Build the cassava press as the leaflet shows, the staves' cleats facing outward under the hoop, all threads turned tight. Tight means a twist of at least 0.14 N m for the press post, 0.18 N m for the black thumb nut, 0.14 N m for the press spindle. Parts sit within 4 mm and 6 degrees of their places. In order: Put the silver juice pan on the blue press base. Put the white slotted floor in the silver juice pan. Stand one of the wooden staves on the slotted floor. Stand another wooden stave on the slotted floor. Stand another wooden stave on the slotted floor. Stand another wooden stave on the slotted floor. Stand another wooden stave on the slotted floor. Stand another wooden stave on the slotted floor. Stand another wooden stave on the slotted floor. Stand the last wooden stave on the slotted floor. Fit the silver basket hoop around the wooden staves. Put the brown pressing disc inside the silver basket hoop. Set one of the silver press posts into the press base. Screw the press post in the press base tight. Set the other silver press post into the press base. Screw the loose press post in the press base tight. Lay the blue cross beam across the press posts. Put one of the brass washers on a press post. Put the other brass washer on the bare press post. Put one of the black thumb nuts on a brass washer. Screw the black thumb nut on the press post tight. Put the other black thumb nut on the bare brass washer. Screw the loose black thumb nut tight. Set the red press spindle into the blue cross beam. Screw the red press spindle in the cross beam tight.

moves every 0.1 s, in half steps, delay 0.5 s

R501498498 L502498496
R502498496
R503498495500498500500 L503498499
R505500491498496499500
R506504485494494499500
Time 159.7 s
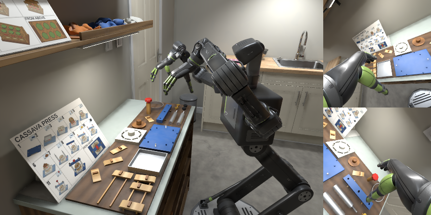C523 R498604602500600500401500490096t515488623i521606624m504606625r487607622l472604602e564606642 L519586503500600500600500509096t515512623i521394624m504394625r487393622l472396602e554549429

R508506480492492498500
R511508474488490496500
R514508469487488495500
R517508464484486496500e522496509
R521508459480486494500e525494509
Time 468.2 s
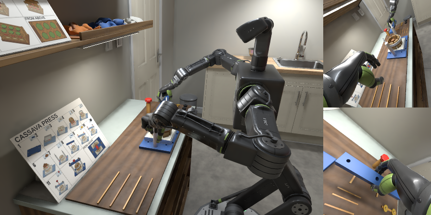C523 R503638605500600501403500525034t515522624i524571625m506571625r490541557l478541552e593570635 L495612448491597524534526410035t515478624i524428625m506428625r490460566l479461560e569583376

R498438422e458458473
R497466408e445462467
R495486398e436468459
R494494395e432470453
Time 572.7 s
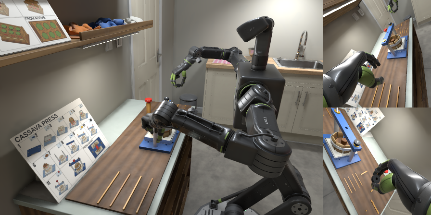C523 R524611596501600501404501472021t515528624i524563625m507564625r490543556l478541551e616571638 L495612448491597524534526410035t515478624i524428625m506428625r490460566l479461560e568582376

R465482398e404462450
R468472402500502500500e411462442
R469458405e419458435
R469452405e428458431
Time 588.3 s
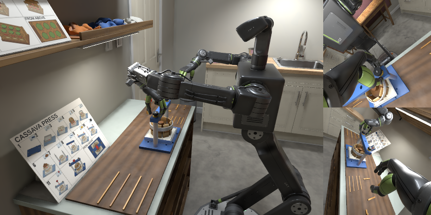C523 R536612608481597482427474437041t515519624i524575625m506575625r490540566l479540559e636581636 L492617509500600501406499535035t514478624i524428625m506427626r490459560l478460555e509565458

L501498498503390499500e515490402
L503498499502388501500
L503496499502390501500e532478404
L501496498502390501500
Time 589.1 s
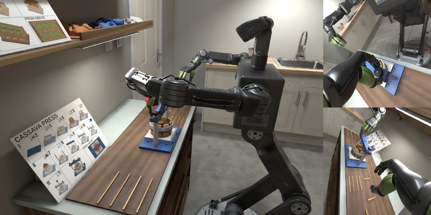C523 R536612608481597482427474437041t515519624i524575625m506575625r490540566l479540559e636581636 L493617509500600500427500432035t514478624i523428625m506428626r490459566l479460559e512563432

L503496499501434503500
L503496499500446500500e534410543
L501498498500452500500
L500498496500454500500e535422562
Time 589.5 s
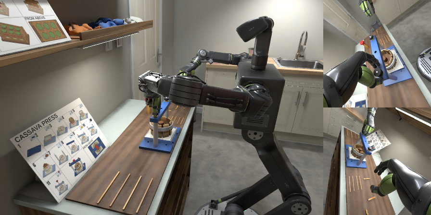C523 R536612608481597482427474437041t515519624i524575625m506575625r490540566l479540559e636581636 L493617509500600500495500400035t514478624i523428625m506428626r490459566l479460559e520554418

L502498496500454500500e523450546
L502498496500448500500e507482526
L500498496500440500500e490508511
L499498497502436501500e478522504
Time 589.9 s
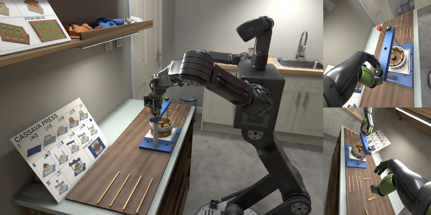C523 R536612608481597482427474437041t515519624i524575625m506575625r490540566l479540559e636581636 L492617509500600500546500411035t514478624i523428625m506428626r490459566l479460559e529532426

L499498497502428501500e467532515
L499498497500412500500e457540534
L501498498500398500500e461528565
L503498499500392500500
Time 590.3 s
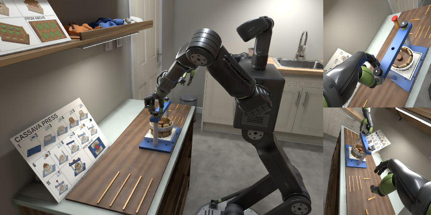C523 R536612608481597482427474437041t515519624i524575625m506575625r490540566l479540559e635581636 L493617509500600500575500434035t514478624i523428625m506428626r490459566l479460559e531527432

L504498497500390500500t501495500i500505500m500506500
L504498497498388499500
L504498497498406499500i500505500m500506499e475538564
L505500496499450497500t500496500i500505500m500506499e473542522
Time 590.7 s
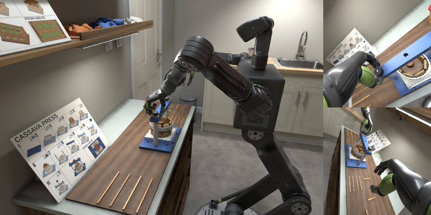C523 R536612608481597482427474437041t515519624i524575625m506575625r490540566l479540559e635581636 L492617509500600500599500487035t514478624i523428625m506428626r490459566l479460559e524533439

Lt500496500i500502500m500501500
Lt500499500i500501500
L504500497t501493498i500502499m500502499r500500499
Lt501488497i499505499m500505498r500500497l500500497
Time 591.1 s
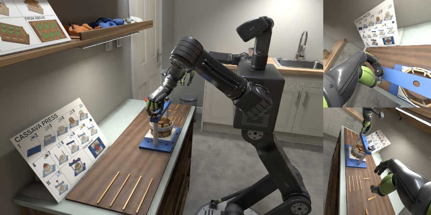C523 R536612608481597482427474437041t515519624i524575625m506575625r490540566l479540559e636581636 L492616509499600500583501555028t515475624i524432625m506432626r490459566l479460559e522534454

Lt501488497
Li499506498r500500497
Lt501488497i499508498m500506498r500500497l501499498
L499498497l501499498
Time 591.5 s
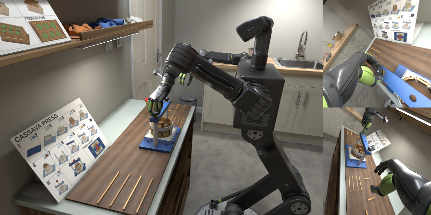C523 R536612608481597482427474437041t515519624i524575625m506575625r490540566l479540559e636580636 L492616508500600500569500572024t515474625i524434626m506435625r490459566l479460559e518539456

L499500497r500500497l501499498
Lt501487496r500500497l500500498
Lt502485496l500500498
Lr500499497l500500498
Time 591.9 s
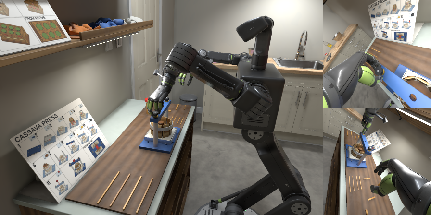C523 R536612608481597482427474437041t515519624i524575625m506575625r490540566l479540559e636580636 L492617509500600499570500572021t515472624i524435625m506436625r490459563l479460556e518539457

L500498496502502501500l500499498
L497498496502522501500
L494500495502548501500
L493500496502576501500r499499499
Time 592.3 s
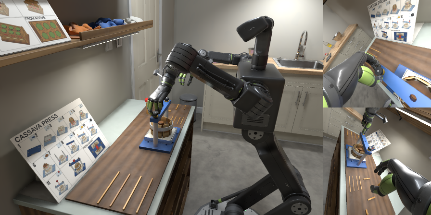C523 R536612608481597482427474437041t515519624i524575625m506575625r490540566l479540559e636580636 L492617508500600500570500572021t515472624i524435625m507437625r490459559l479459553e518539457

L495500497502598501500
L496500498502608501500e509514401
L496500498500612500500
L498500499499608502500
L500500500502602501500e517534416
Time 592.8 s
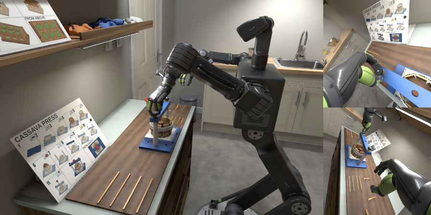C523 R536612608481597482427474437041t515519624i524575625m506575625r490540566l479540559e635580636 L492617508500600500581500559021t515473624i524436625m507438624r490458557l478458551e518539452

L500500500502592501500
L500500500502582501500
L503500499502576501500m499503499r500499499
L503500499502572501500
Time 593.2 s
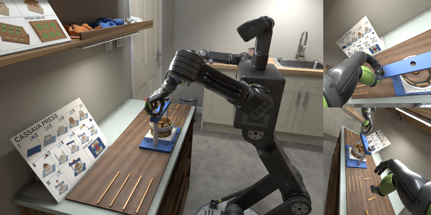C523 R536612608481597482427474437041t515519624i524575625m506575625r490540566l479540559e635580636 L492617508501600500599499488021t516473624i524436625m507438624r490458556l478458551e520542432

L503500499502572501500e487562482
L503500499500574500500
L502500496501576498500
L504502497501584498500
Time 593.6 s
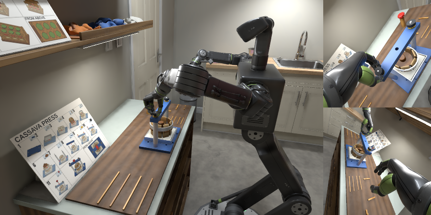C523 R536612608481597482427474437041t515519624i524575625m506575625r490540566l479540559e635581636 L491617509501600500569499428021t516473624i524436625m507438624r490458556l478458551e523549418

L504502497500590500500
L504500497500600500500
L504500497500608500500t500487496i499509497e463526582
L504502497498610499500
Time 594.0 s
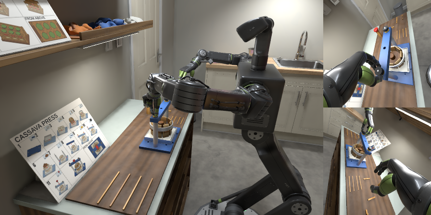C523 R536612608481597482427474437041t515519624i524575625m506575625r490540566l479540559e636581636 L491617509500600500516500401021t516472624i524435626m506437625r490457556l478458551e519562415

L505500496498610499500e471508607
L503500495498612499500
L503500495498612499500e490498605
L503500495500612500500e498478598
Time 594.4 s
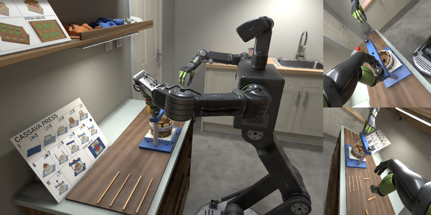C523 R536612608481597482427474437041t515519624i524575625m506575625r490540566l479540559e636581636 L491617509500600500459500409021t516471624i524434626m506437625r490457556l478458551e514569422

L503500495499604502500t501489498i499507499e508452583
L501498494499568502500t500496499i500502499m500502499
Lt500501500i500499500m500499500e504484522
L499500493500502500500t500502500i500497500m500497500
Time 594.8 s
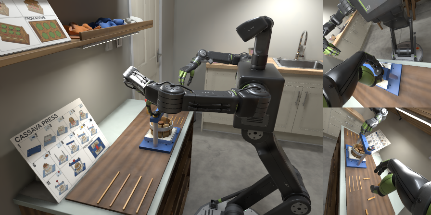C523 R536612608481597482427474437041t515519624i524575625m506575625r490540566l479540559e636580636 L492617509500600500405500468021t515471624i524435625m506436625r490457556l478458551e508571443

L501500494499492502500t501504500i500495500m500494500
L502500496499474502500t501505500i500495500m500493500r500501502l501502502
L503498499500452500500t502505500m501494500r500502506l500502505
L503498499500424500500t501502500m501497500r500501505l500501504e498502452
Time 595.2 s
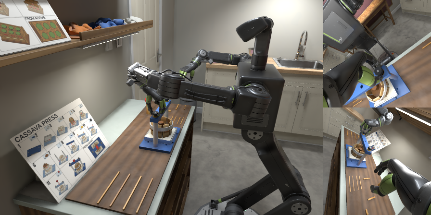C523 R536612608481597482427474437041t515519624i524575625m506575625r490540566l479540559e636581636 L492617509500600500407500536021t514472624i524435625m506437625r490457556l478458551e509565459

L501498498500402500500r500501503l500501503e502496427
L499496497502390501500r500502504l500500502
L502496496502390501500e516486400
L503496499503390499500l501500502
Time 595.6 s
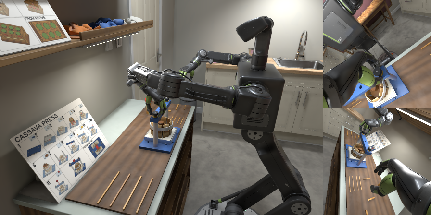C523 R536612608481597482427474437041t515519624i524575625m506575625r490540566l479540559e636581636 L492617509500600500403500526033t514477624i524430625m505430625r490458557l479460552e509565456

L503498499503388499500r500500502l501500502e532476404
L501498498502386501500
L501496498502390501500r500499501l500500502e543452430
L501496498502402501500r500499501
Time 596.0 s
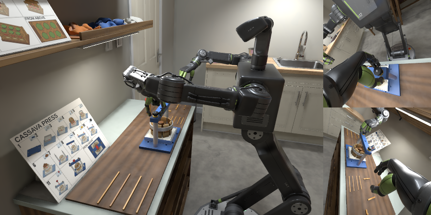C523 R536612608481597482427474437041t515519624i524575625m506575625r490540566l479540559e636581636 L492617509500600499406499465035t515479624i524429625m506428625r490460562l478461556e509565443

L501496498502412501500
L502496501502422501500e537414508
L502496501502438501500
L501496498502450501500
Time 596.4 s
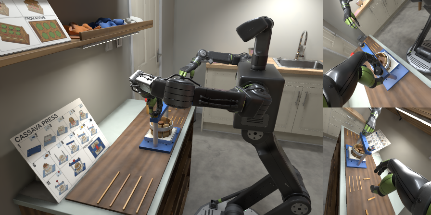C523 R536612608481597482427474437041t515519624i524575625m506575625r490540566l479540559e636581636 L492617509501600499462499408035t515479624i524429625m506428625r490461565l479461558e516559423

L502498496500456500500
L502498496500456500500e531432557
L502498496500454500500e521458542
L502498496500448500500e506484523
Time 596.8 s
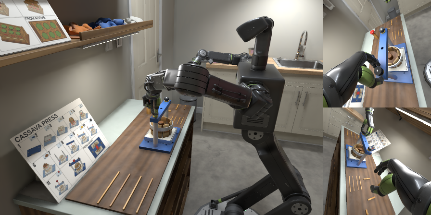C523 R536612608481597482427474437041t515519624i524575625m506575625r490540566l479540559e636581636 L491617509501600500527500404035t515479624i524429625m506428625r490460566l478461560e524544419

L499498497500444500500e490506511
L499498497502440501500e479520505
L499498497502432501500e471528512
L499498497500412500500e459538530
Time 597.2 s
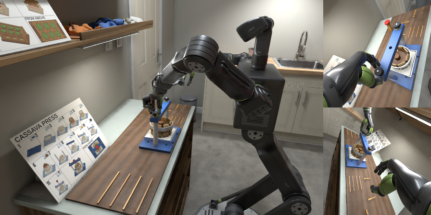C523 R536612608481597482427474437041t515519624i524575625m506575625r490540566l479540559e636581636 L491617509501600500558500419035t515479624i524429625m506428625r490460566l478461560e531528429

L501498498500396500500e462528564
L504498497500390500500
L504498497498390499500i500504500m500504500
L504498497498390499500
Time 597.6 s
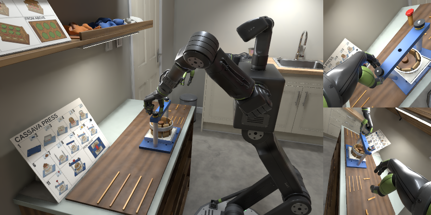C523 R536612608481597482427474437041t515519624i524575625m506575625r490540566l479540559e635581636 L491617508500600501585500448035t515479624i524429625m506428625r490460566l478461560e530528432

L504498497500408500500i500504500m500504500e475536564
L502500496501448498500i500504500m500504500e474542525
L501502494i500504500m500504500
Li500504500m500504500
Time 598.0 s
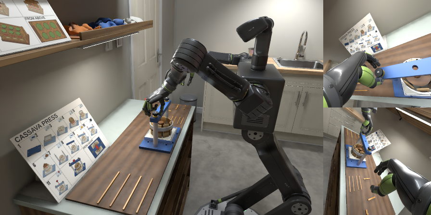C523 R536612608481597482427474437041t515519624i524575625m506575625r490540566l479540559e636581636 L491617508500600501599500517035t515479624i524429625m506428625r490460566l478461560e523533443

Li500504500m500504500
Li500504500m500504500
Li500505500m500504500
Lt500498500i500501500m499500500
